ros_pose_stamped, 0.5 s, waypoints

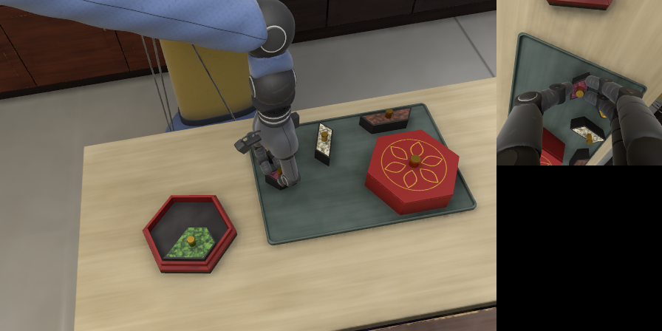R 687 56 861, 0 1 -100, -96 -27 0, 20, tips 0 -22 177, 15 20 178, -15 21 178. Camera 1248 -72 1693, -58 7 -81, 22 97 -7
pose: {position: {x: 0.6868, y: 0.0558, z: 0.8606}, orientation: {x: -0.797, y: 0.604, z: 0.004, w: 0.003}}
gripper: {position: 0.0201}
thumb: {thumb_x: 0.0000, thumb_y: -0.0220, thumb_z: 0.1765}
index: {index_x: 0.0152, index_y: 0.0204, index_z: 0.1779}
middle: {middle_x: -0.0152, middle_y: 0.0208, middle_z: 0.1779}

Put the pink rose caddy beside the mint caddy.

pose: {position: {x: 0.6873, y: 0.0558, z: 0.8597}, orientation: {x: -0.797, y: 0.604, z: 0.003, w: 0.003}}
gripper: {position: 0.0202}
thumb: {thumb_x: 0.0000, thumb_y: -0.0225, thumb_z: 0.1766}
index: {index_x: 0.0152, index_y: 0.0203, index_z: 0.1786}
middle: {middle_x: -0.0152, middle_y: 0.0204, middle_z: 0.1778}
